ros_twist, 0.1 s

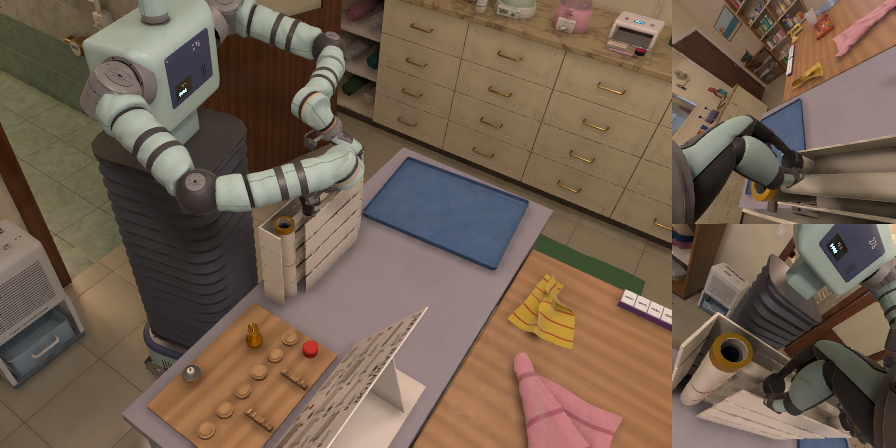R 451 -152 1100, 0 0 -100, -85 52 0, 15, tips 13 19 105, 12 57 106, 6 36 62. L 491 13 1101, 1 0 -100, -93 -36 -1, 14, tips 12 -21 105, 12 -58 106, 5 -36 62. Base. Camera 821 -1034 1968, -23 68 -69, 93 36 4

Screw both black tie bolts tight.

right_twist: {linear: {x: -0.005, y: 0.002, z: -0.004}, angular: {x: 0.02, y: 0.01, z: -1.10}}
right_gripper: {position: 0.000}
right_thumb: {thumb_x: 0.000, thumb_y: 0.000, thumb_z: 0.000}
right_index: {index_x: 0.000, index_y: 0.000, index_z: 0.000}
right_middle: {middle_x: 0.000, middle_y: 0.000, middle_z: 0.000}
left_twist: {linear: {x: -0.003, y: 0.001, z: -0.002}, angular: {x: 0.00, y: -0.01, z: -1.07}}
left_gripper: {position: 0.000}
left_thumb: {thumb_x: 0.000, thumb_y: -0.017, thumb_z: -0.012}
left_index: {index_x: 0.005, index_y: 0.011, index_z: -0.009}
left_middle: {middle_x: 0.000, middle_y: 0.000, middle_z: 0.000}
cmd_vel: {linear: {x: 0.000, y: 0.000}, angular: {z: 0.00}}
